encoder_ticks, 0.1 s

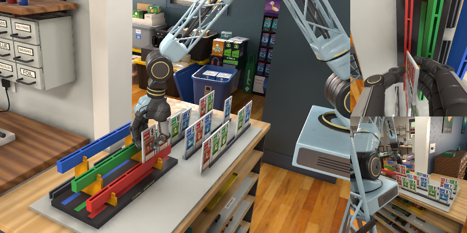R joints -23 32 5 110 -10 33 39, 639 271 154, 9 -1 -100, 99 -8 9, 14, tips 0 -20 176, 30 18 178, 0 17 178, -30 18 178. Torso joints 582. Base. Camera 92 1245 743, 39 -83 -40, -89 -45 5
1791,2417,2101,3304,1937,2424,2494,14,0,-20,176,30,18,178,0,17,178,-30,18,178,582,0,0,2048

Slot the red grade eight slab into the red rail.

1790,2415,2101,3308,1936,2422,2495,14,0,-19,176,30,18,178,0,17,178,-30,18,178,582,0,0,2048
